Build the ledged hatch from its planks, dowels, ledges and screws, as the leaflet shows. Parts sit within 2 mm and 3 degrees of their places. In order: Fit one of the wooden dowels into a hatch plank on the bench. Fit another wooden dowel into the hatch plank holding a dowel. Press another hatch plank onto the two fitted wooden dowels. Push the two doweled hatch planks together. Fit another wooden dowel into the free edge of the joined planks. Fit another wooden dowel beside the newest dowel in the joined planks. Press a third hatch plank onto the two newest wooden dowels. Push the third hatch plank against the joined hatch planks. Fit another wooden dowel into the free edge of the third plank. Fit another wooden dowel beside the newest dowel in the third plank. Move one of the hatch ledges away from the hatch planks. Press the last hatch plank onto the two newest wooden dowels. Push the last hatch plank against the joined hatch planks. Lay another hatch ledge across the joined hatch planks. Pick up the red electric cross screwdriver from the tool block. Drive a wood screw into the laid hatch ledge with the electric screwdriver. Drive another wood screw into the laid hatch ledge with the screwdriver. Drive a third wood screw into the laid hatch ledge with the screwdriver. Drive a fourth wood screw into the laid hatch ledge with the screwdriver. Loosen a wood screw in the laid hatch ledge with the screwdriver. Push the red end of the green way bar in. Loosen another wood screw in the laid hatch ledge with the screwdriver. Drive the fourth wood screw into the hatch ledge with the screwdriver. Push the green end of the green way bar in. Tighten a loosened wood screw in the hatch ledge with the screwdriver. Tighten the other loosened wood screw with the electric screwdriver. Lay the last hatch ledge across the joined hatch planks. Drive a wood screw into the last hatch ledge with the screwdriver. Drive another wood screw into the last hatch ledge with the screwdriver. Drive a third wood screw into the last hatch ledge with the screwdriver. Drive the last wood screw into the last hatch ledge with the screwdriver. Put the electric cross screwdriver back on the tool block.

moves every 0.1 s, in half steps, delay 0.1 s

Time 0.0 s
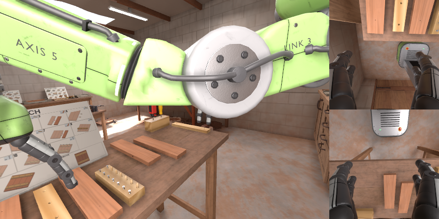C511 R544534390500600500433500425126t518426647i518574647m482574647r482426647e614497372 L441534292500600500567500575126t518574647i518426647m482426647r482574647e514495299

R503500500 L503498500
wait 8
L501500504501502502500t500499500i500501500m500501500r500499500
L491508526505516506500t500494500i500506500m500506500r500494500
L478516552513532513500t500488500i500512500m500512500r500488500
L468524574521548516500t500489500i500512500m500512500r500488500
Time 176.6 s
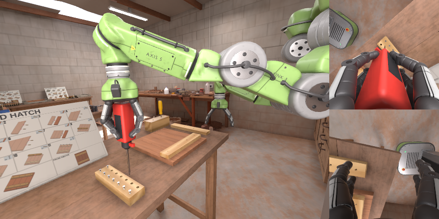C511 R579567467500600500588500453126t518426647i518574647m482575646r482426647e641529427 L468533348500600501400500491019t519517645i518483645m482483645r482518645e542492340

L502524499i502544470m502544471r502458473
Li502544470m502544471r503458473
Li502544471m502544471r503458474
Li502544471m502544471r503458474
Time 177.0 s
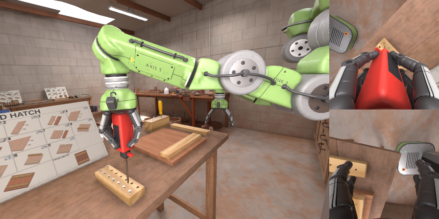C511 R579567467500600500588500453126t518426647i518574647m482575646r482426647e641529427 L467537347500600500400500494019t519517645i518483645m482483645r482518645e542495341

Rt500503500i500497500m500497500r500503500 L504498499i502544471m503544471r503458474
Rt500508500i500491500m500491500r500509500 L506506495i503544471m503544471r503458474
Rt500512500i500489500m500488500r500512500 L508514491i503544471m503544471r503458474
Rt500510500i500490500m500489500r500511500 L508518491i503544471m503544471r503458474
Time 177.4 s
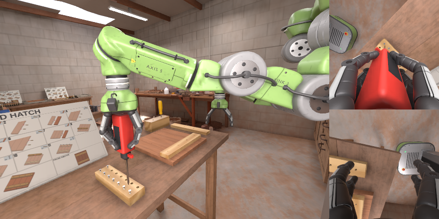C511 R579567467500600500588500453120t518432647i518568647m482568647r482432647e641529427 L468539347500600500400500494019t519517645i518483645m482483645r482518645e542495340

Rt500508500i500490500m500489500r500511500 L505516496i503544471m503544471r503458474
Rt500506500i500490500m500489500r500511500 L504514499i503544471m503544471r503458474
Rt500505500i500490500m500489500r500511500 L504510502i503544471m503544471r503458474
Rt500506500i500490500m500489500r500511500 L506508501i503544471m503544471r503458474
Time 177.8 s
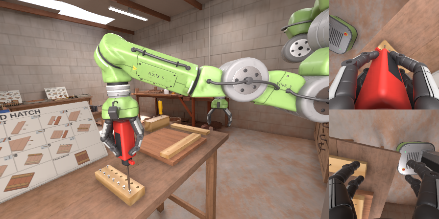C511 R579567467500600500588500453096t518443647i518555647m482554647r482446647e641529427 L468543346500600500400500494019t519517645i518483645m482483645r482518645e543498340

Rt500507500i500490500m500488500r500511500 L506506501i503544471m503544471r503458474
Rt500508500i500490500m500488500r500511500 L506508501i503544470m503544470r503458473
Rt500508500i500489500m500488500r500512500 Li503544470m503544470r503458473
Rt500508500i500489500m500488500r500512500 Li503544470m503544471r503458474
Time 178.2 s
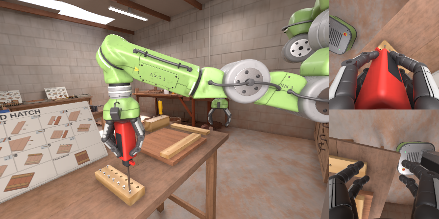C511 R579567467500600500588500453073t518453647i518542647m482538647r482461647e641529427 L469543346499600500400499494019t519517645i518482645m482483645r482518645e544500340

Rt500509500i500488500m500488500r500512500 Li503544470m503544471r503458474
Rt500508500i500488500m500488500r500512500 L500498500i503544471m503544471r503458474
R499498498t500511500i500487500m500488500r500513500 L500482500i503544471m503544471r503458474
R485498492500502500500t500512500i500487500m500488500r500513500 L499458498i503544470m503544470r503458473
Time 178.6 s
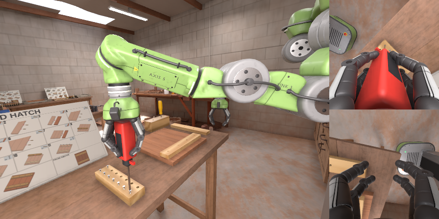C511 R579567467500600500588500453051t518462647i518529647m482526647r482474647e641529427 L469543346500600500400500494019t519517645i518483645m482483645r482518645e543499340

R466498481500506500500t500513500i500488500m500494500r500506500 L503436500i503544470m503544470r503458473
R446500469500510500500t500513500i500493500m500495500r500505500e463500512 L510436509i503544470m503544470r503458473
R427500462501512502500t500510499i500498499m500498499r500502499e452498514 L518446524i503544470m503544470r503458474e502476512
R415500457500514503500t500509497i500485495m500485495r500515495e441492513 L528462549i503544470m503544470r503458474e509490521
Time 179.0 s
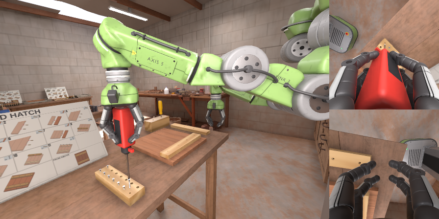C511 R568567461501600500585500448021t518480647i518517647m482517647r482483647e634528429 L470531348500600500400500494019t519517645i518483645m482483645r482518645e543492341

R409500453500516503500t500502500i500499500m500499500r500501500e435492510 L539476572502500499500i503544470m503544470r503458474e520496530
R406498453500516503500t500505499i500493498m500494498r500506498 L547486588i503544470m503544470r503458474e531492534
R409500453500516503500t500515495i500483492m500483492r500517492e456500503 L554490596i503544470m503544470r503458474e529496538
R417498457500514503500t500499501i500503501m500503501r500497501 L556490599i503544470m503544470r503458474
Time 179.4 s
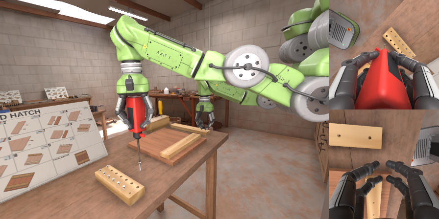C511 R549568452500600500579500438002t518489644i518507644m482507643r482493643e620527431 L478528364500600500400500494019t519517645i518483645m482483645r482518645e549491347

R431498464498512501500t500496502i500509503m500509503r500491503 L556490599502500499500i503544470m503544470r503458474
R450498474500508503500 L555492597i503544470m503544470r503458474
R467500483500506503500 L555492597500500497500t498469482i503544470m503544470r503458474
R484498490 L556492599i503544470m503544470r503458474
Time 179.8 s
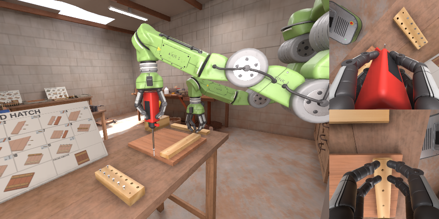C511 R538568446501600500575500434013t518485646i518514646m482515646r482486646e612525430 L487527382500600501400500494019t519517645i518483645m482483645r482518645e554492353

L555494595502500499500i503544470m503544470r503458474
R503498500 L548500582503500497500i503544470m503544470r504458474
L538510565i503544470m503544470r504458474
L522522536i503544470m503544470r504458474
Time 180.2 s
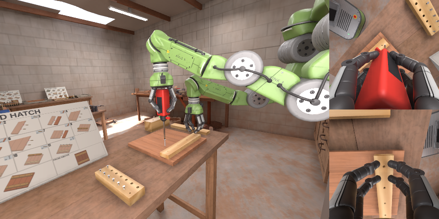C511 R536568445500600500574500433015t518485646i518515647m482516646r482485646e610525430 L496527400502600501400502494019t519517645i518483645m482483645r482518645e557492361

L510530512i503544470m503544470r504458474
L503520500i503544470m503544470r504458474
Li503544470m503544470r504458474
Li503544470m503544470r504458474
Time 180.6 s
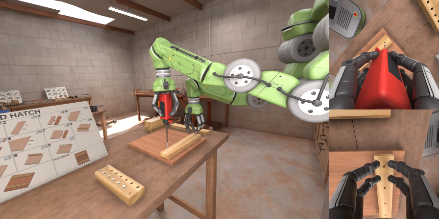C511 R536568445500600500574500433015t518485646i518515647m482516646r482485646e610525430 L498532404502600502400502494019t519517645i518483645m482483645r482518645e558497364

Li503544470m503544470r504458474
Li503544470m503544470r504458474
Li504544470m504544470r504458474
R503504500 L503500497i504544470m504544470r504458474
R502512499 L503508495i504544470m504544470r504458474
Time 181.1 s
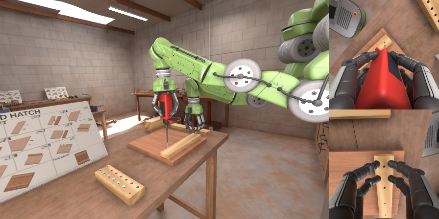C511 R536568445500600500574500433015t518485646i518515647m482516646r482485646e610525430 L498532404502600502400502494019t519517645i518483645m482483645r482518645e558497363

R502516499 L505514493i504544470m504544470r504458474e505506496
R502516499 L505514496i504544470m504544470r504458474e503506497
R503514500 L503514497i504544470m504544470r504458474e502506499
R503510500e498506501 L502516499i504544470m504544470r504458474e500510500
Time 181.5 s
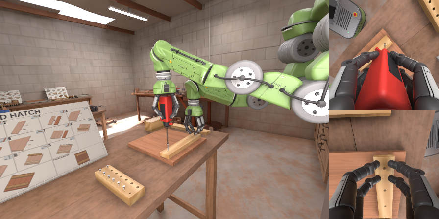C511 R536571445500600500574500433015t518485646i518515647m482516646r482485646e610527430 L498535403502600502400502494019t519517645i518483645m482483645r482518645e559498363

Re498498501 L503518500i504544470m504544470r504458474e500510500
R503500500e498496501 L504522499i504544470m504544470r504458474e502514499
L506518498i504544470m504544470r504458474e502512499
L504508499i504544470m504544470r504458474
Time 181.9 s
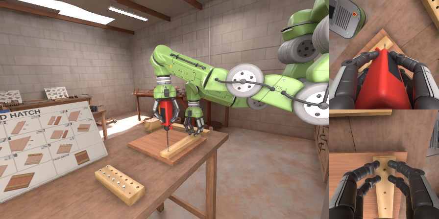C511 R536572445500600500574500433015t518485646i518515647m482516646r482485646e610527430 L499540403502600502400502494019t519517645i518483645m482483645r482518645e560501362

Li504544470m504544470r504458474
R502500499 Li504544470m504544470r504458474
Li504544470m504544470r504458474
Li504544470m504544470r504458474
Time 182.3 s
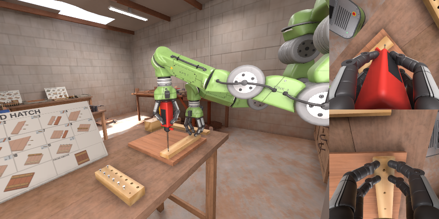C511 R536572445500600500574500433015t518485646i518515647m482516646r482485646e610527430 L499540403502600502400502494019t519517645i518483645m482483645r482518645e560501362

Li504544470m504544470r504458474
Li504544470m504544470r504458474
Li504544470m504544470r504458474
R502502499 L503510497i504544470m504544470r504458474
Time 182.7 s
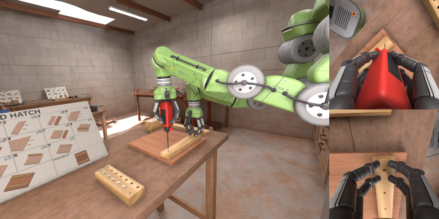C511 R536572445500600500574500433015t518485646i518515647m482516646r482485646e610527430 L499540403502600502400502493019t519517645i518483645m482483645r482518645e560501362

R502504499 L505520496i504544470m504544470r504458474
R502506499 L505522496i504544470m504544470r504458474e505508496
R502508499 L505524496i504544471m504544470r504458475e503504497
R500508500 Lt499469482m500543471r500457472e502506499
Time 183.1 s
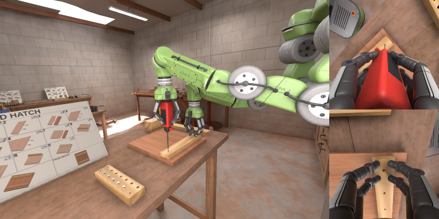C511 R537573445500600500574500433014t518484646i518515646m482516646r482484646e610527430 L499541403501600502400501493018t519517645i518483645m482483645r482518645e560501362

L502524499
hold
Ri500502501 L502524499
Rm500500501
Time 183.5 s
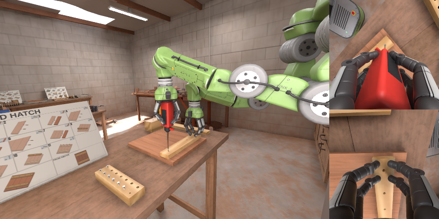C511 R537573445499600500574501433014t518485646i518515646m482516646r482484646e610527430 L499541403501600502400501493018t520517645i518482645m482483645r482518645e560501362

Rr500500501 L500524497
L500524497
hold
Ri500502501 L503524497
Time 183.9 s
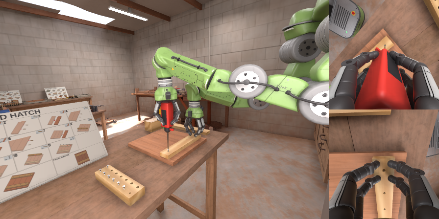C511 R536573445499600500574501433015t518484646i518515646m482516647r482485647e610527430 L499541403501600502400501493018t520517645i518482645m482483645r482518645e560501362

L503524497
L502524499
Rm500499500 L500524497
Ri500503501 L500524497
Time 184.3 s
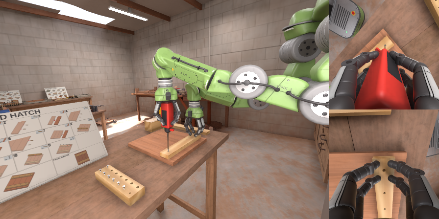C511 R536573445499600500574501433015t518484646i518515646m482516647r482485647e610527430 L499542403501600502400501493018t520517645i518482645m482483645r482518645e560501362

Rr500499500
L502524499
L503524497
L503524497
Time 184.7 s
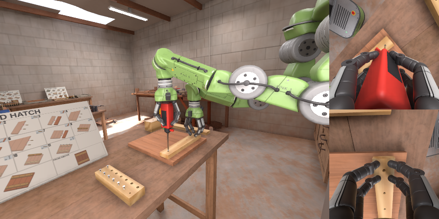C511 R536573445499600500574500433015t518484646i518515646m482516647r482485647e610527430 L499542403501600502400501493018t520517645i518482645m482483645r482518645e560502362

L500524497
L500526497
hold
Ri500504501
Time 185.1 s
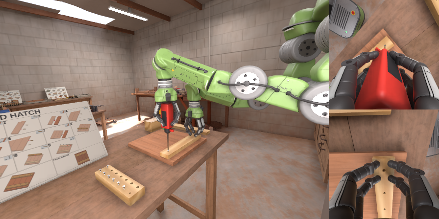C511 R537573445499600500574500433015t518484646i518515646m482516646r482485646e610527430 L499542403501600502400501493018t520517645i518482645m482483645r482518645e560502362

L503526497
Rm500499501
hold
Ri500503502 L502526499
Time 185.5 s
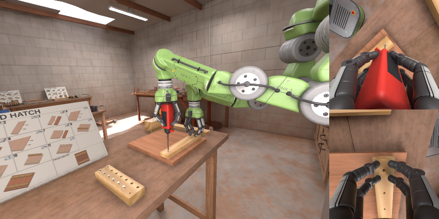C511 R537573445499600500574500433015t518484646i518516646m482515647r482485647e610527430 L499543403501600502400501493018t520517645i518482645m482483645r482518645e560502362

hold
hold
L500526497
hold
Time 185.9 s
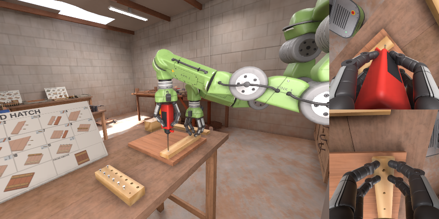C511 R537573445500600500574500433015t518484646i518516647m482515647r482484647e610527430 L499543403501600502400501493018t520517645i518482645m482483645r482518645e560503362

Rm500501500
Ri500503501
L503524497
hold
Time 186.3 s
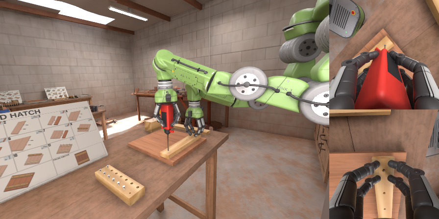C511 R537573445500600500574500433015t518484646i518516647m482515647r482484647e610527430 L499543403501600502400501492018t520517645i518482645m482483645r482518645e560503362

hold
Ri500502501m500501500
hold
hold
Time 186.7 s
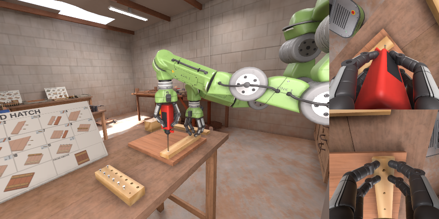C511 R537573445500600500574500433016t518484646i518516647m482515646r482484647e610527430 L499543403501600502400501492018t520516645i518482645m482483645r482518645e561503362

L500518497
R501504502 L499508498
R500500500 L497496500
R500494500i500501501 L498482501
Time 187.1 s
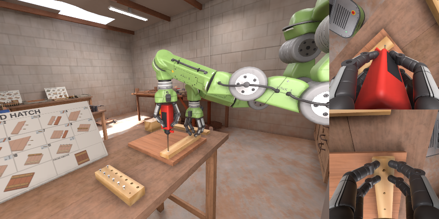C511 R536573445500600500574500433016t518484646i518516647m482515646r482484646e610527430 L499543403501600502400501492018t520517645i518482645m482483645r482518645e560502362

R503478500 L500464497
R504460499e493494501 L498450491
R504442499i500498499 L488452473
R503430497 L470464452
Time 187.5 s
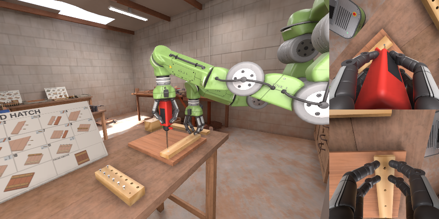C511 R536569445500600500574500433017t518484646i518517647m482516647r482484647e610526430 L498538403502600502400502493018t520517645i518482645m482483645r482518645e560498362

R502432499 L454476432
R502446499 L442488418
R500466500 L437492409
Re498472501 L437494409e458498468
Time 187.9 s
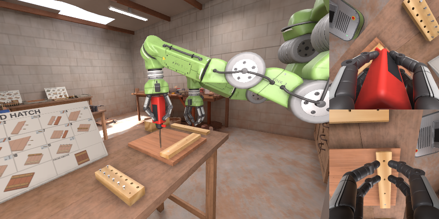C511 R536556445500600500574500433016t518484646i518516647m482516647r482484647e608519430 L489533390502600502400502494018t520517645i518482645m482483645r482518645e555493357

R503496500 L439492408e453502469
L440492409
L439492408
L439490411
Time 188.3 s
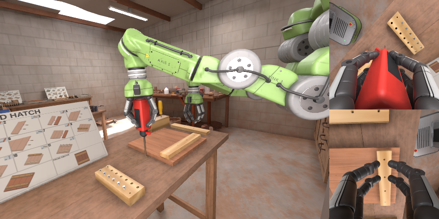C511 R536554445500600500574500433015t518484646i518516647m482516647r482484647e609515430 L474532369503600502400503494018t520517645i518482645m482483645r482518645e544491348

L444498417
L452506430
L469516453
L488526479
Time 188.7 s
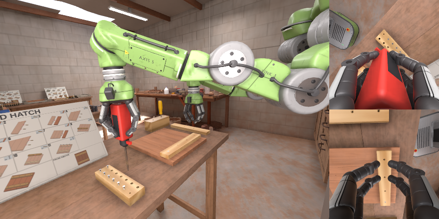C511 R536554445500600500574500433015t518484646i518516647m482516647r482484647e609515430 L464533353503600502400503494018t520517645i518482645m482483645r482518645e537489343

L500526497
hold
hold
hold
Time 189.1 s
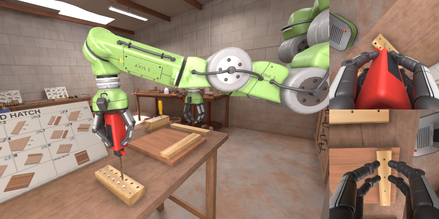C511 R536554445500600500574500433015t518484646i518516647m482516647r482484647e609515430 L462538351502600502400502494018t520517645i518482645m482483645r482518645e536492342

hold
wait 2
R505500503
hold
hold
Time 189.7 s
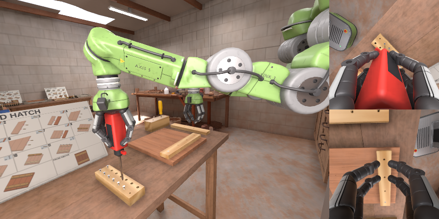C511 R536554445500600500574500433015t518484646i518516647m482516647r482484647e609515430 L462538351502600502400502494018t520517645i518482645m482483645r482518645e536493342

hold
L506506498
L506514495
L505518496
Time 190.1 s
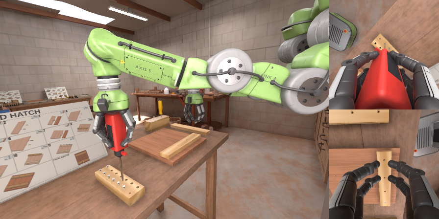C511 R536554445500600500574500433015t518484646i518516647m482516647r482484647e609515430 L462539350502600502400502494018t520517645i518482645m482483645r482518645e536493342

L504514499
L506514501
L506512501
L506508501
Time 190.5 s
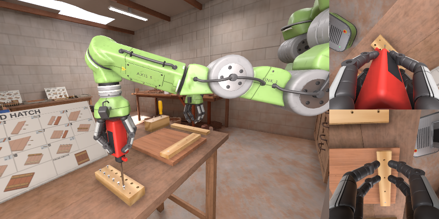C511 R536554445500600500574500433015t518484646i518516647m482516647r482484647e609515430 L462543350502600502400502494018t520517645i518482645m482483645r482518645e536497341

L506510501
L506512501
hold
hold
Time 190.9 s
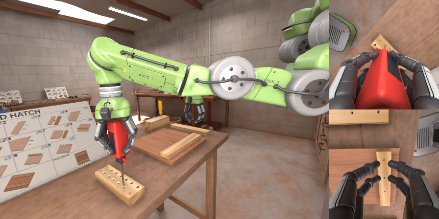C511 R537554445500600500574500433015t518484646i518516647m482516647r482484647e609515430 L462543350501600502400501494018t520517645i518482645m482483645r482518645e537497341

L503506500
L503496500
L502482499
L500456500
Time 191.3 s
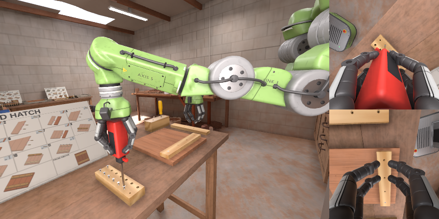C511 R536554445500600500574500433015t518484646i518516647m482516647r482484647e609515430 L462543350502600502400502493018t520517645i518482645m482483645r482518645e537497342

L504432502
L516432513
L526444528
L542466554e520492525
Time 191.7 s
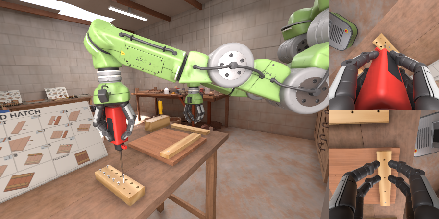C511 R536554445500600500574500433015t518484646i518516647m482516647r482484647e609515430 L464531352501600502400502494018t520517645i518482645m482483645r482518645e537489343

L557480575e534508534
L569488589
R503498500 L572490593
L574492595
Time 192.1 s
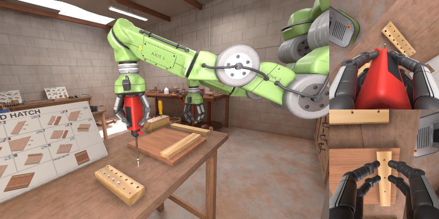C511 R536554445500600500574500433015t518484646i518516647m482516647r482484647e609515430 L474528367501600502400501494018t520517645i518482645m482483645r482518645e544490348

L574494595
L572494593
L572494593
L572492593
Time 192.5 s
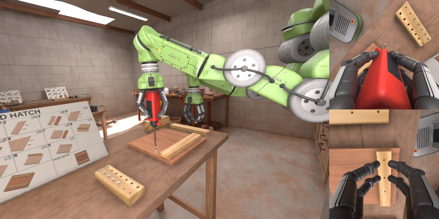C511 R536554445500600500574500433015t518484646i518516647m482516647r482484647e609515430 L490527388501600501400501494018t520517645i518482645m482483645r482518645e555492357

L574494595
L574494595
L571494592
L565500581
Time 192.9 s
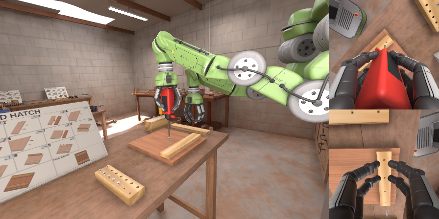C511 R536554445500600500574500433015t518484646i518516647m482516647r482484647e609515430 L504527408501600501400501494018t520517645i518482645m482483645r482518645e562492365

L552510566
L533524540
L516530516e505522506
L506522501e502514499
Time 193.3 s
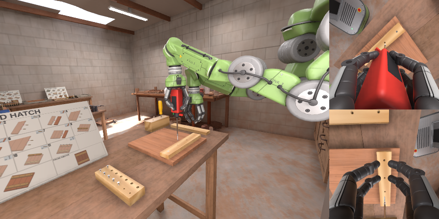C511 R537554446500600500574500433015t518484646i518516647m482516647r482484647e609515430 L511531418502600501400502494018t520517645i518482645m482483645r482518645e565495369

Le500506500
hold
hold
L498502494
